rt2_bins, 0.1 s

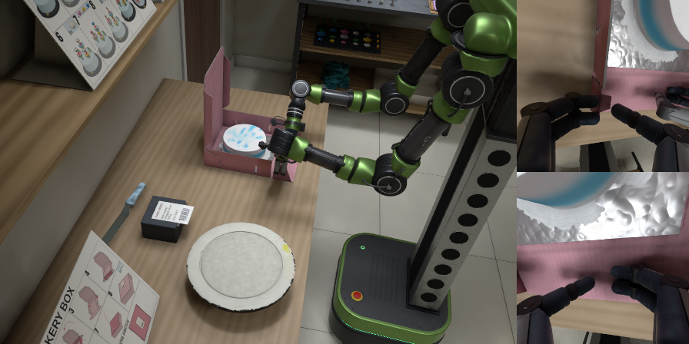R 532 -41 5, 0 20 -98, 2 -98 -20, 20, tips 0 -19 129, 12 18 131, -12 18 131. L 532 100 50, 1 -20 -98, 3 -98 20, 14, tips 0 19 129, 12 -13 128, -12 -11 126. Base. Camera 360 1401 1221, 14 -72 -68, -97 -24 5

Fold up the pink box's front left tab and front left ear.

0 128 128 128 128 128 128 204 128 128 128 128 128 128 128 128 128 128 124 128 128 128 128 216 128 128 128 128 127 128 128 127 128 128 128 128
